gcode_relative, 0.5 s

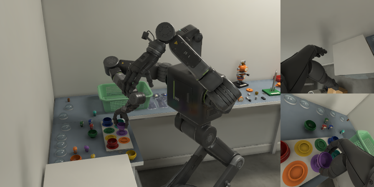R 311 -261 67, 0 0 -100, 40 -92 0, 49, tips 15 12 124, 24 76 126, 6 77 125, -10 42 56, -22 42 51. L 484 199 516, 0 0 -100, -100 0 0, 96, tips 15 12 123, 21 -106 124, 4 -106 125, -13 -107 122, -28 -104 102. Base. Camera 1013 1034 952, -49 -76 -42, -84 54 0

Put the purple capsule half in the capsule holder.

T1 G91 G1 X-1.0 Y0.2 Z-1.2 A0.3 B0.6 C0.1 S34.7
T2 G91 G1 X0.3 Y-0.1 Z-0.1
